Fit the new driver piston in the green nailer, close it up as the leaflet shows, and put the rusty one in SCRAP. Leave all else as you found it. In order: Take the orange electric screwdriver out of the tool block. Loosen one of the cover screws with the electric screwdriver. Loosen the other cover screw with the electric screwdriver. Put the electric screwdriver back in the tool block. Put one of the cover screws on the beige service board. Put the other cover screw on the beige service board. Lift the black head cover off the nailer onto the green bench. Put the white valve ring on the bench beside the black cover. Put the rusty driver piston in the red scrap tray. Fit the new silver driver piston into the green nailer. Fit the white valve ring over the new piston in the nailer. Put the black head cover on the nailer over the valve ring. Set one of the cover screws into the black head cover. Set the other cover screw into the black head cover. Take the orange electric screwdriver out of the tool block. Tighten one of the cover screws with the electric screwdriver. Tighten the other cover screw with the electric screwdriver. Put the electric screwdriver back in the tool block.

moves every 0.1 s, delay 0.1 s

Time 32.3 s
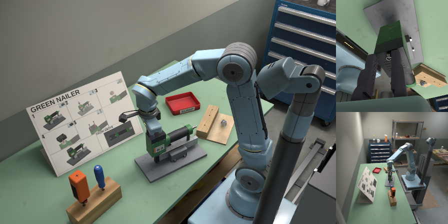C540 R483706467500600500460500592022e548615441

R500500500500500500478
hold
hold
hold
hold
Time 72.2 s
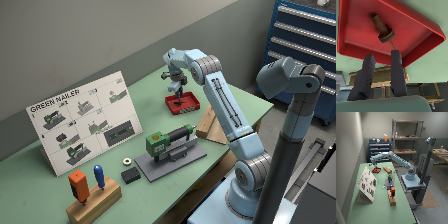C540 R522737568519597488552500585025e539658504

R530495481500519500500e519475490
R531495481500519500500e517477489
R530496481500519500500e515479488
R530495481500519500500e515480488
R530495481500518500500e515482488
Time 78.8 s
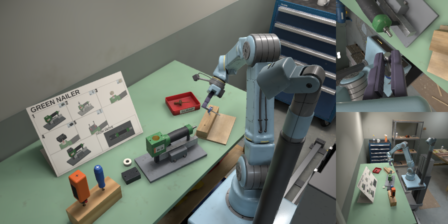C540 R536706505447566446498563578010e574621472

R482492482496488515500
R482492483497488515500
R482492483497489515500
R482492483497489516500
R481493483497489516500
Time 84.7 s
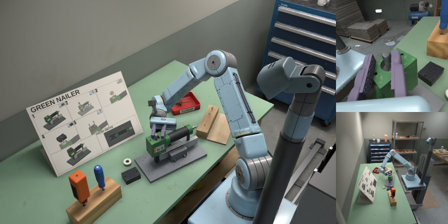C540 R487710468487499401401500513027e550654506

R484483503508504496500
R479489504512506493500
R476497504514507492500
R474500505514508491500
R474501505515508490500
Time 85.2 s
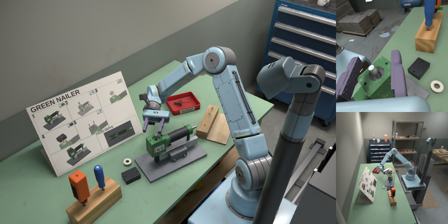C540 R477705470479519404403507523047e544643494

R476502505515508490500
R477503504515508491500e489488480
R479505504515508491500
R481507504515507490500
R483510503515507490500
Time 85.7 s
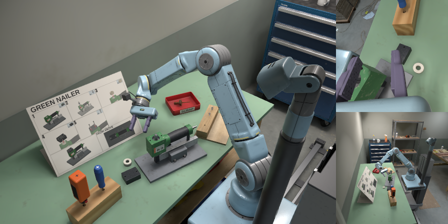C540 R464707473472549417410516540047e537637483

R485514503515508490500
R488517503515508491500
R490519502515508491500
R493522502515508490500
R495524501515507490500
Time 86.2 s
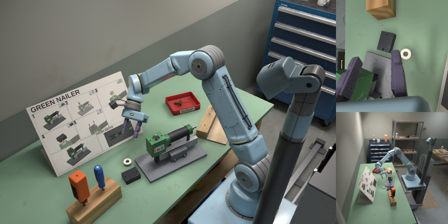C540 R457715474473574438420518557047e530633473

R497525501515507490500
R497524501515508490500
R496524501515508491500
R496525501516507490500
R497525501516507490500
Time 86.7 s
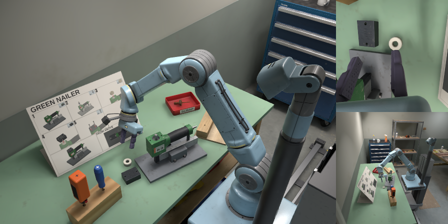C540 R455728475481591464432514572047e521634462

R497525501515508490500
R497525501515508490500
R496524501515507491500
R497522500514506492500
R498518501511505493500
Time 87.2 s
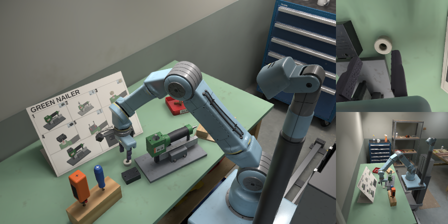C540 R453741476495600492444503583047e508639448

R499510501506503496500
hold
hold
hold
hold
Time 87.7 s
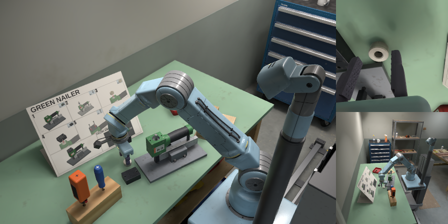C540 R453744476499600500448500585047e505640445

hold
R505512499
R509522499500500499500
R508519499
R504509498
R502503498
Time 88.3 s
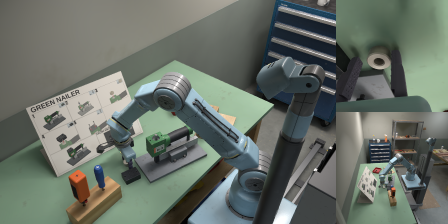C540 R455751476500600500448500585047e503643446

hold
hold
R500500500500500500483
hold
hold
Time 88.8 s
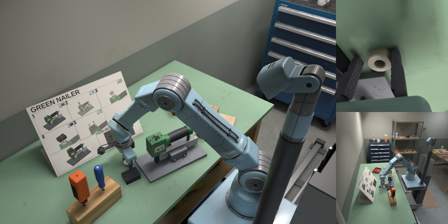C540 R456752475500600500448500585035e503643446

hold
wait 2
R501497500500500500496
R502481500
R504463500e520479496
R509452499e528473494
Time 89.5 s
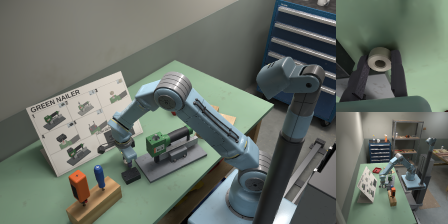C540 R456746475500600500448500585033e508638445

R514449499
R517446499
R518446499
R519448498
R521450498
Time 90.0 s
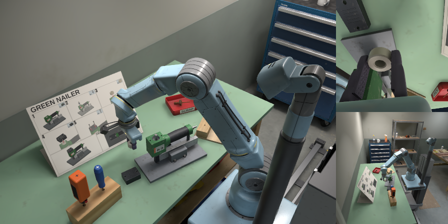C540 R465718474500600500448500585033e526624440

R530460497
R540473497
R543489497
R537502498
R520506498
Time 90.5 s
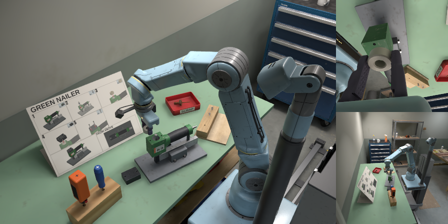C540 R483703473500600500448500585033e546615436

R507503499
hold
hold
R499503501
R498506501
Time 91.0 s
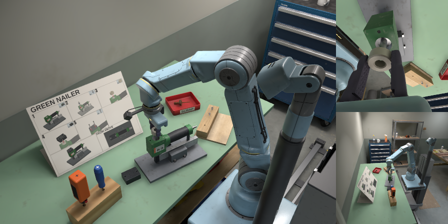C540 R487705472500600500448500585033e546615436

R498510501
R500512500
R500514500
R501516500
R501517500501500500500
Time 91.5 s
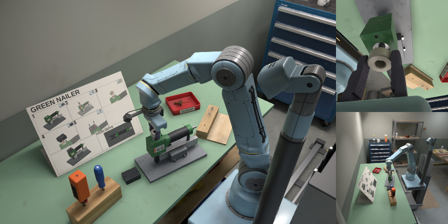C540 R486708473500600499448501585034e543615437

hold
hold
hold
hold
hold
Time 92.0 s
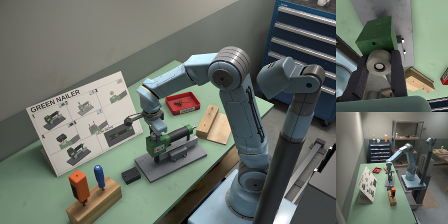C540 R486712473500600500448500585033e542616437

R500499500500500500515
hold
R500500500
hold
hold
hold
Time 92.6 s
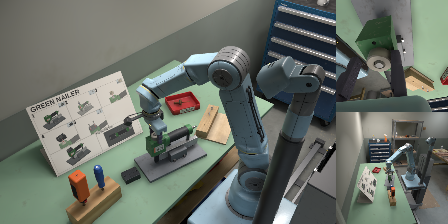C540 R486712473500600500448500585048e542616437

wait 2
R499496502500500500512
R496493502
R485493496
R474497488
R466510483
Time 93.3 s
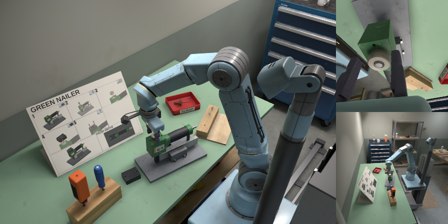C540 R480710471500600500448500585048e540617436

R465525481
R468536482
R473541485
R477544488
R479546489
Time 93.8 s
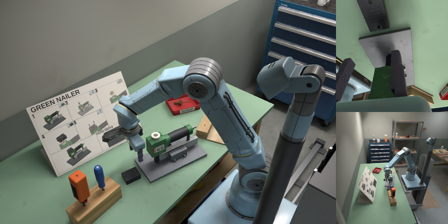C540 R464728463501600500448500585060e520627436

R482540490
R486531492
R492517495
hold
R501500500
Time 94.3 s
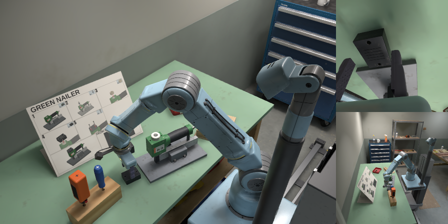C540 R457742459500600500448500585060e510634436

hold
R501503500
R504515500
R508528501
R508524500500501500500
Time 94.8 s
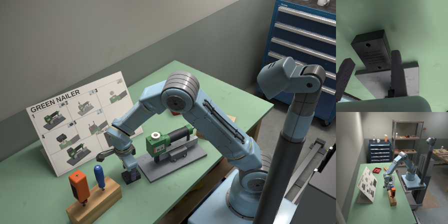C540 R459748459500600500448500585060e508637437

R505512498
R502503497
hold
hold
R500500500500500500460
R500500500500500500460
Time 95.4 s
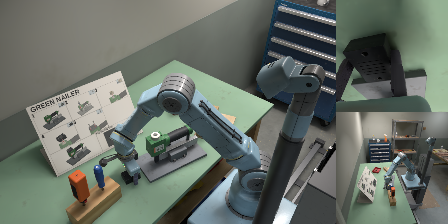C540 R460751459500600500449500586060e506638437

R500500500500500500460
R500500500500500500460
R500500500500500500490
R500500500500500500490
R500496500500500500490
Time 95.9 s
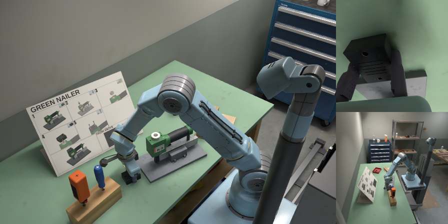C540 R461751459500600500449500586046e506638437

R501481501
R503463503e523480499
R508450505
R512446508500500500500
R514445509
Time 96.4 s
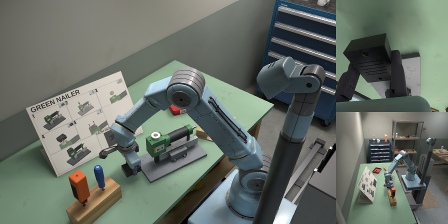C540 R463735460500600500449500586046e519627436

R514445510
R514446509
R517448510
R526459516500499500500
R533474522
